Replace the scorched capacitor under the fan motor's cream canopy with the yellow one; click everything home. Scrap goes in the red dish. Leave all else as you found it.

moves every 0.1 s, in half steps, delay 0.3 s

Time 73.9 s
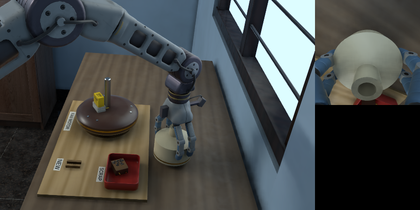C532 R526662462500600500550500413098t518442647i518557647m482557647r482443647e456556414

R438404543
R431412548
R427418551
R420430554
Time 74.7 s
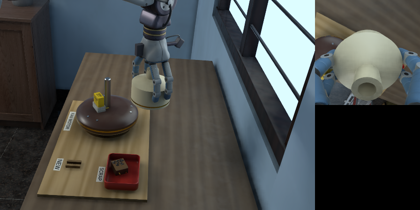C532 R502625478500600500550500413098t518442647i518557647m482557647r482443647e435537415

R409498562
R425500551
R447502537
R471500521
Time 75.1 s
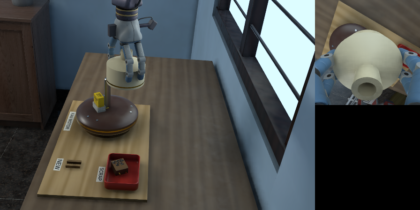C532 R483621490500600500550500413098t518442647i518557647m482557647r482443647e425534420

R487500508
hold
hold
hold
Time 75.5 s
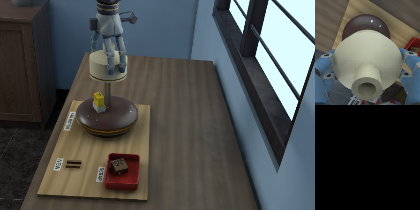C532 R473621497500600500550500413098t518442647i518557647m482557647r482443647e422534422

R500522500
R502546500
R502574500
R502584500
R500580500
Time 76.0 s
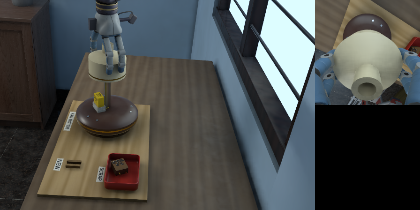C532 R473624497500600500550500413098t518442647i518557647m482557647r482443647e422535423

R500562500
R500546500
R500540500
R500538500
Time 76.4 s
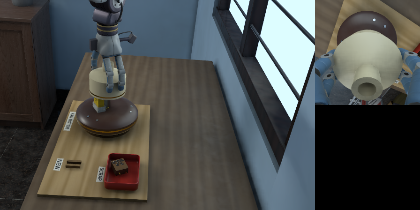C532 R473638497500600500550500413098t518442647i518557647m482557647r482443647e424538426

R500540500
R500536500502502500500
R500532500
R500530500
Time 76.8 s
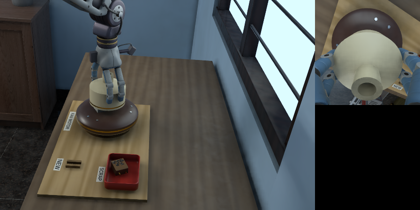C532 R473647497500600500550500413098t518442647i518557647m482557647r482443647e426541428

R500538500498500500500
R500538498
R500534498
R500526498
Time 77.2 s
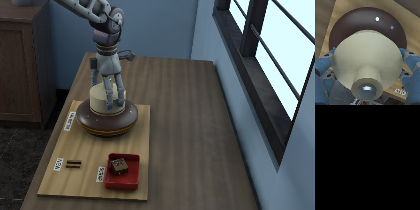C532 R473652497501600501549501413098t518443647i518557647m482557647r482443646e427542429

R500514498
R500504498
R500496498
R500494498
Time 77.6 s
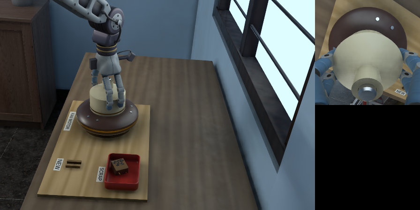C532 R473652497501600501549501413098t518443647i518557647m482557647r482443646e427542429

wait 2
R500498498t500521501i500466499m500467499r500534499
Rt500501500i500500501m500500501r500500501
Rt500499500i500501500m500501500r500499500
R500500500
R500500500t500500501i500500499m500500499
R500496500t500500501i500501500m500501500r500501500
R500480498t500496500i500504500m500504500r500496500
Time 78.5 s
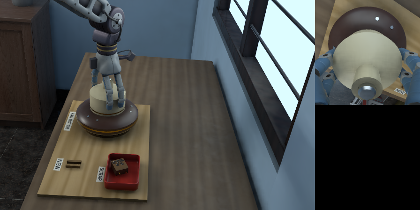C532 R473651497500600500549500413103t519440647i518559647m482559647r482441647e427542429

R500456500t500492499i500509500m500509500r500492500
R500420500t500490499i500511500m500510500r500488500
R500394500t500490499i500510500m500511500r500489500
R497378496
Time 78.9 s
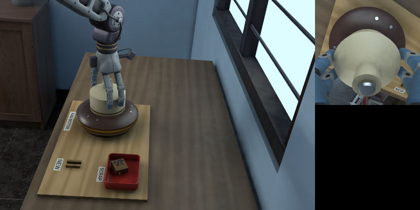C532 R473647497500600500549500413112t519436647i518564647m482563647r482437646e426541428

R492380489m500503500
R476390465
R460410442
R447438424
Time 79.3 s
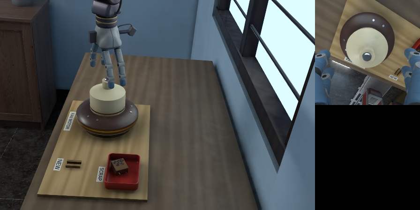C532 R473628497500600500549500413126t519426646i518574647m482574646r482426646e423535424

R444464420
R455480435
R470490454
R486496478
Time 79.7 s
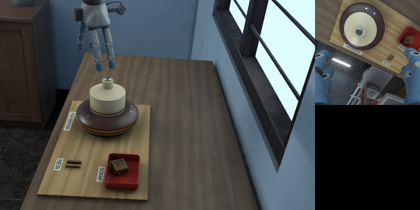C532 R463611482500600501549500413126t519426646i518574647m482574647r482426646e412520408

R495498493
hold
hold
hold
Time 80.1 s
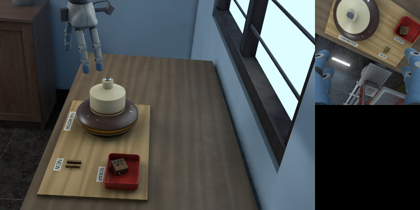C532 R459609476500600500549500413126t519426646i518574647m482574647r482426646e408517402

hold
hold
hold
hold
